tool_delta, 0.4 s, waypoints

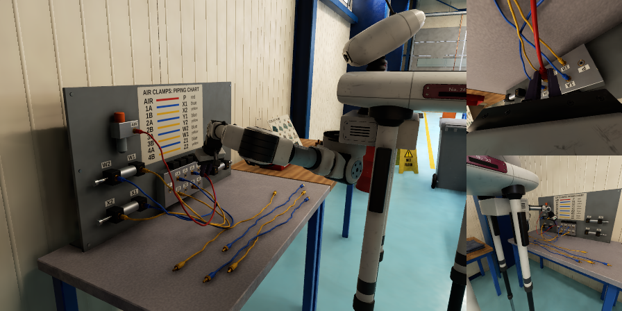R -115 394 1270, -26 87 41, -84 1 -53, 14. Base. Camera 1443, 0 24 97, 100 -1 0

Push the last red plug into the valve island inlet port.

R479582555476500459487 B500500500
